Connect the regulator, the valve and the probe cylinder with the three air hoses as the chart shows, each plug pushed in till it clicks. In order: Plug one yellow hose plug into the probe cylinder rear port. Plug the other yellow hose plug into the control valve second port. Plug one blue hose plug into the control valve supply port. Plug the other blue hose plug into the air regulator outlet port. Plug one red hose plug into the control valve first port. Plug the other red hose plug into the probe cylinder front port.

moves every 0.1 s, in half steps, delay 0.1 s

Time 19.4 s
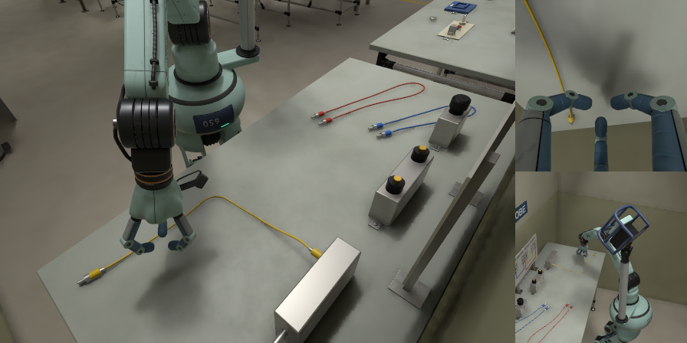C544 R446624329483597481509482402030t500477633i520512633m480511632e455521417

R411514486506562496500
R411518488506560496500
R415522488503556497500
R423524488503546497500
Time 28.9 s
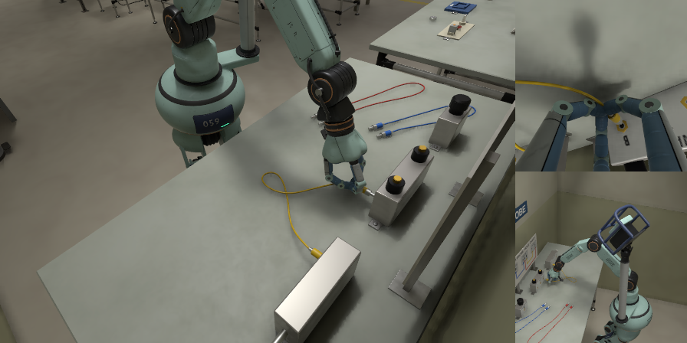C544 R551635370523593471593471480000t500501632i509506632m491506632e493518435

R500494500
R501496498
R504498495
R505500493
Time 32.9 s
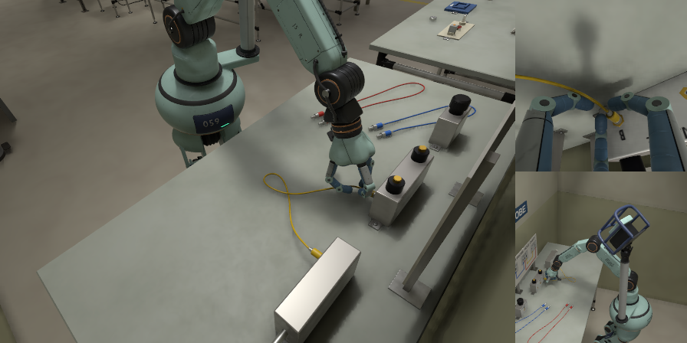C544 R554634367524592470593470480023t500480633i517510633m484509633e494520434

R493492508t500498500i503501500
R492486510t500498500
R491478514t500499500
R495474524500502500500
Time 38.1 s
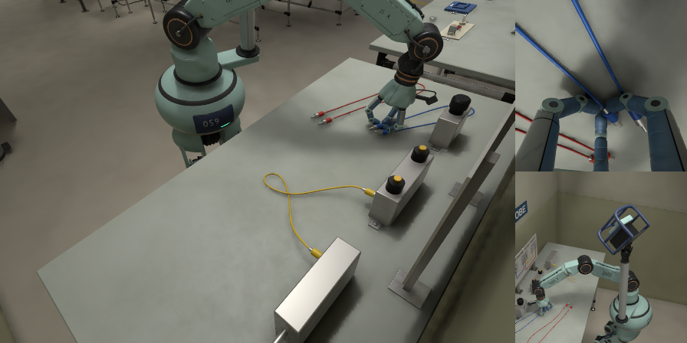C544 R589641436483598502430489430012t500492632i514509632m486508633e527538457

Rt500504501
Rt500504500
Rt500505500
Rt500501500m501499499
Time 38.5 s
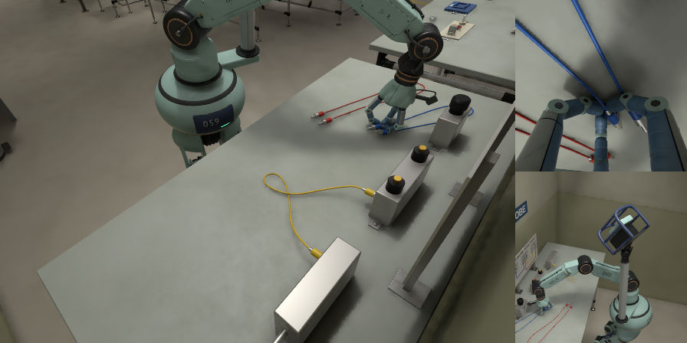C544 R589641436483598502430489430008t500496632i514508632m486508633e527538457

Rt500507494i489494493m513493491
Rt500515487i479488483m522487481
Rt500519481i474484474m526485473
Rt500518483i476485476m523487476
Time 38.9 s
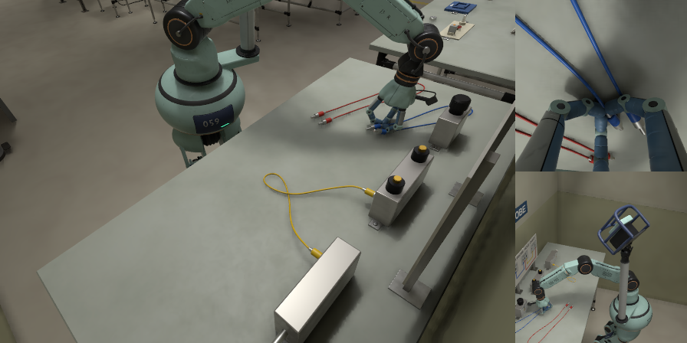C544 R589641436483598502430489430000t500499630i510508630m492505630e527539457

Rt500518484i477485477m523487477
Rt500516486i481487481m521487480
R500498500m522486479
R500492500t500518484i479486478m523486477
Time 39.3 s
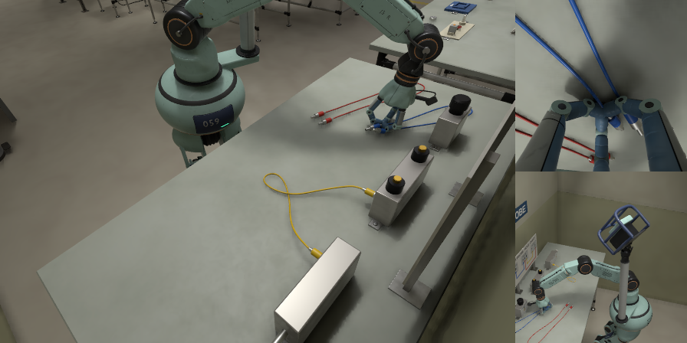C544 R589641436482598502430489430000t500500630i507506629m492505630e527539457

R500486500t500517485i480487480m522487478
R500482500t500514489i484489485m518489484
R500478500t500511492i488491490m515491489
R500476500t500508494i491493493m511493492
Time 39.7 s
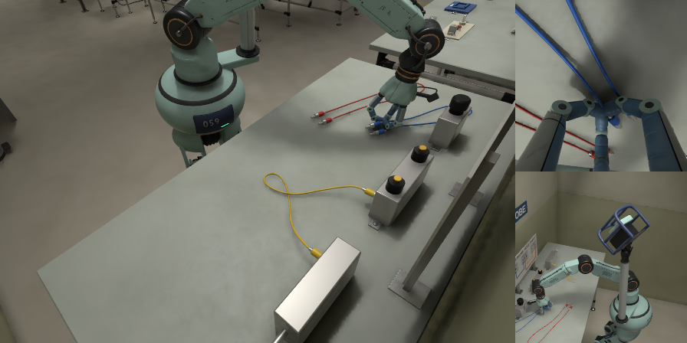C544 R589637436482598502430489430000t500500631i508506630m492505630e526537458

R500476500
R500480500i490493492
R500488500t500509493m512492491
hold
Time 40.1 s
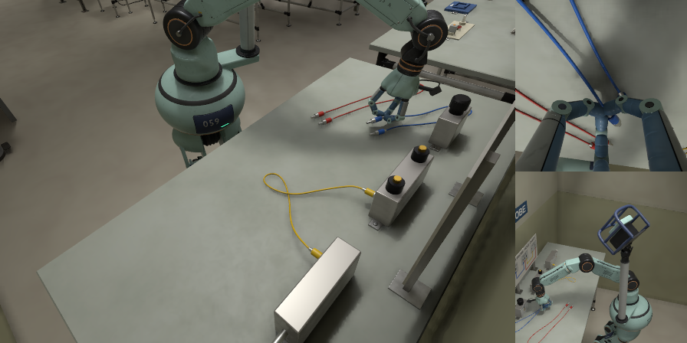C544 R589633436482598502430489430000t500500631i508506631m492505631e525535458

hold
hold
R499490497500498500500
R496480494500494500500
R490474488499478502500
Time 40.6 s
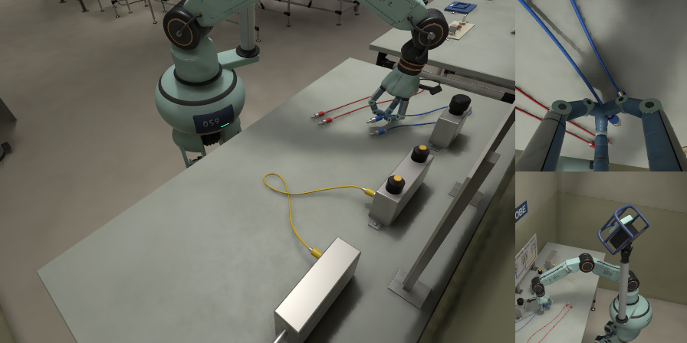C544 R589632436482598502431489429000t500500631i508506631m492505631e524533458

R484474481499462504500
R477480475498448506500
R477484470498438506500
R475488469495434507500t500510492i488492490m514492489
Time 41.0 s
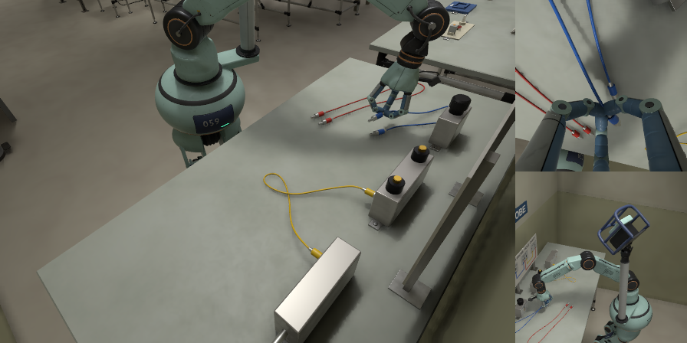C544 R585627431480598495457486411000t500500631i508506631m492505631e521529458

R475490469495434507500
R475494469496434505500t500512490i486490487m516490486
R478496468495434502500t500514488i483489484m518489483
R476496468493434502500t500516486i481488482m521487481
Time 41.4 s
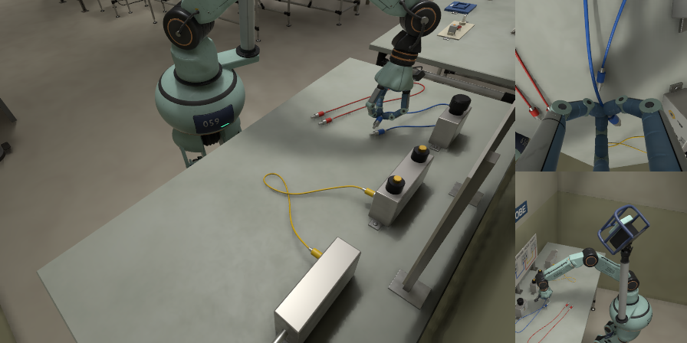C544 R579625424483597482506483402000t500500631i508506631m492505631e517522458

R477498466493434502500t500518483i479486478m523486477
R477500466493434502500t500519482i477485476m524485474
R477502464493434502500
R476504461494436500500m524485474
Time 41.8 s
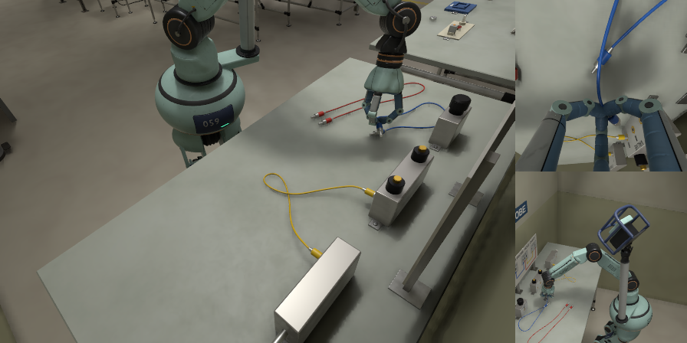C544 R574625416494595470554478419000t500500631i508506630m492505631e510515458

R476506461494434500500t500519482
R476508457494434498500
R478512451495434496500
R480518444495440496500
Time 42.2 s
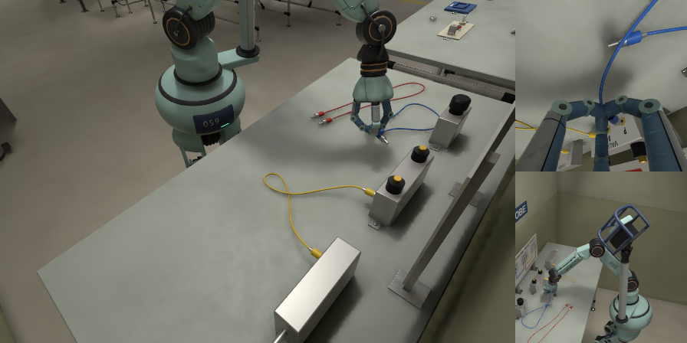C544 R570627407511594468586474455000t500500631i508507630m492505631e502511453

R484524439497448497500
R496530443498468499500
R507530452498486499500
R509524469t500518483i479486478m523486476
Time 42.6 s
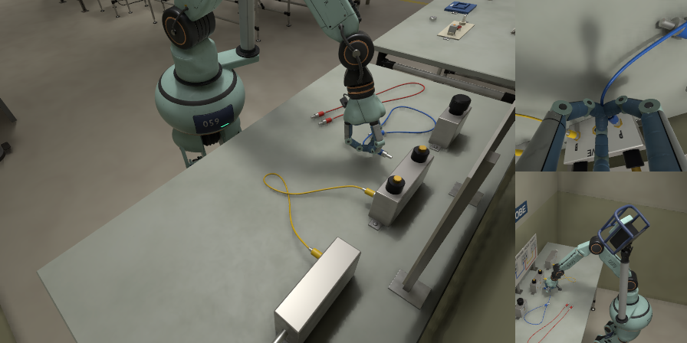C544 R568632394523593471595472484000t500500631i508507630m492505631e501515446

R508514484t500516486i481487481m521487480
R505506493t500513489i485489486m517489485
R503504497t500510493i489491491m513492490
Rt500509493i490492492m512492491
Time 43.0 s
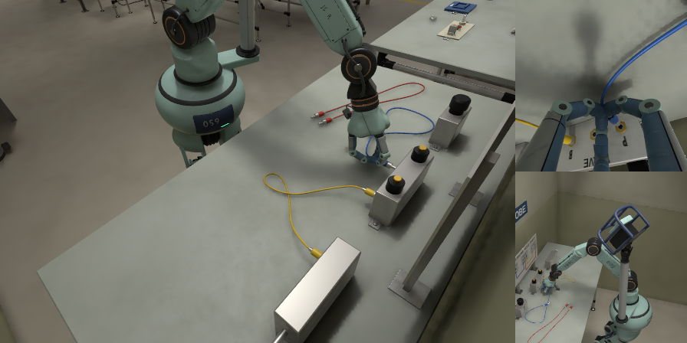C544 R570635391523593471595472485000t500500631i508506631m492505631e503517444

hold
Rt500510492i489492491m513492490
hold
hold
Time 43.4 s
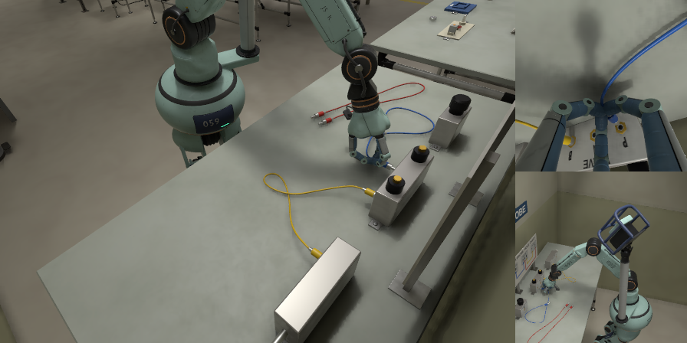C544 R570635391523593471595472485000t500500632i508506631m492505632e503518444

hold
R500496500498500499500
R503492499496498499500
R505492498
R505496498
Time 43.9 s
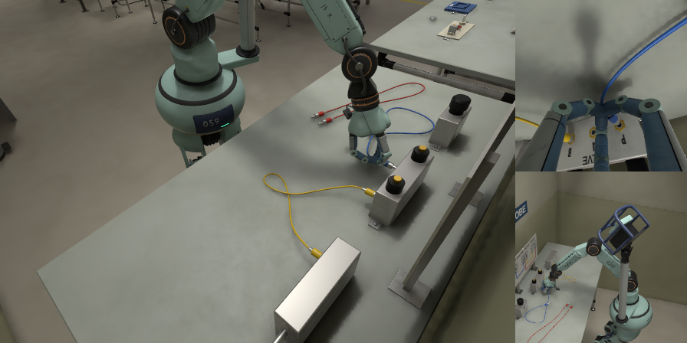C544 R570634391524592469595471487000t500500632i508506631m492505632e502517445

R504498495
R505500493
R507500492
R509500493499500497500
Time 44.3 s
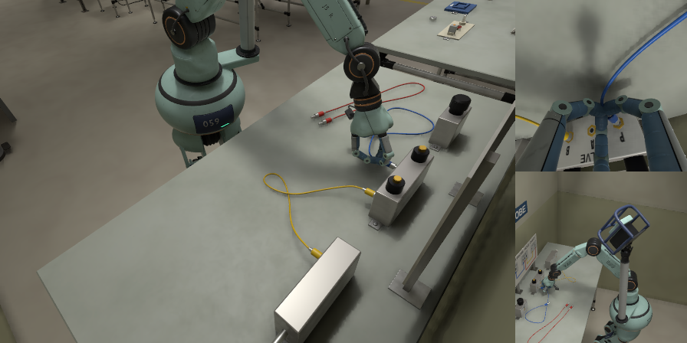C544 R572634389524592469595471486000t500500632i508506631m492505632e503518444

R509502493
R510502491497500497500t500512491i488492489m514491488
R510500491t500514489i485490486m517490485
Rt500516486i482489483m519489482
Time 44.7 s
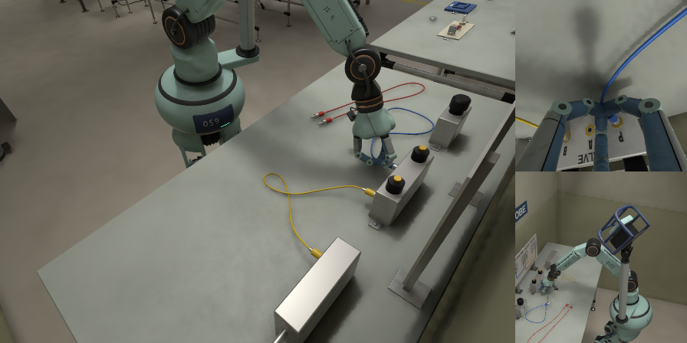C544 R573634388526591468594469487000t500500632i508506631m492505632e503519444

Rt500518484i480488480m521487479
Rt500519482i478487477m523486476
Rt500521480i477485474m525485472
hold
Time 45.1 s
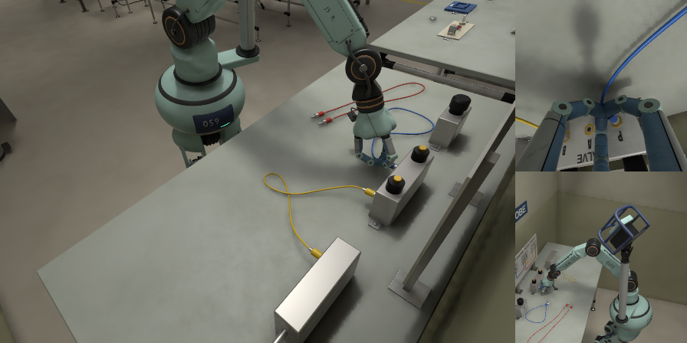C544 R573634388526591468594469487000t500500631i508506631m492505631e504519444

Rm525485473
R507498494
R509498493
R512498490
R516500485
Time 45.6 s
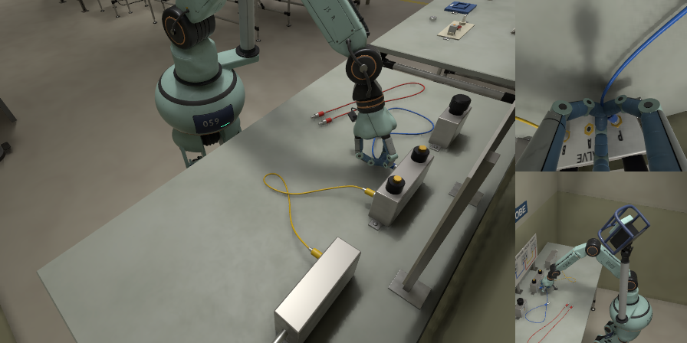C544 R573634388526591468594469487000t500500631i508505631m492505631e504519443

R519500484
R519500484
R516500487
hold
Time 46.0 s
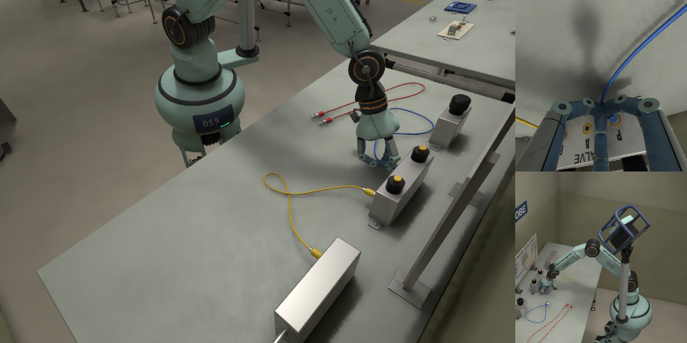C544 R574634387526591468594469487000t500499631i508505630m492504631e504520443

R509498493i476487475
R505498498
R499498502
R497498503
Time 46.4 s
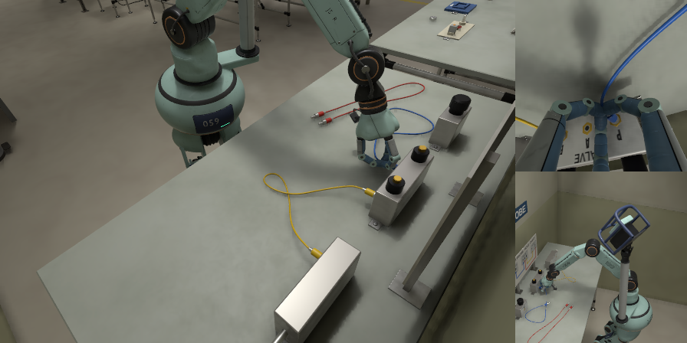C544 R574634387526591468594469487000t500500631i508505631m492504631e504519443

R499500504
hold
R499498502t500517484i480487480m522487478
Rt500516486i482488483m520488481
